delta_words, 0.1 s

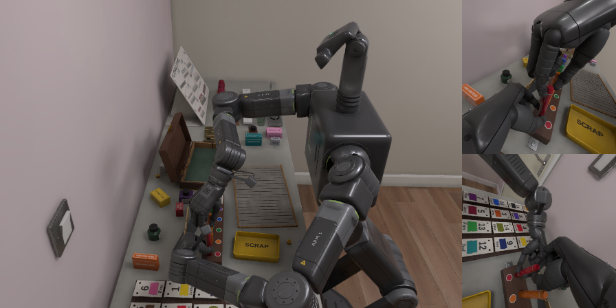R -55 831 853, 0 100 -1, -71 0 -70, 9, tips 11 29 125, 19 61 126, 6 44 76, -9 40 67, -21 39 61. L -55 910 848, 57 67 47, 64 0 -77, 2, tips 15 -35 125, 15 -60 126, 7 -45 63, -10 -43 56, -22 -42 51. Base. Camera 980, 1 56 83, 100 -2 0

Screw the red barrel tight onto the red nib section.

R right 0 close 8t491507500i509494500m500500500r500500499l500500500 L right 0 close 2t501488496i502513496m500500500r500501500l500500500 B500500500
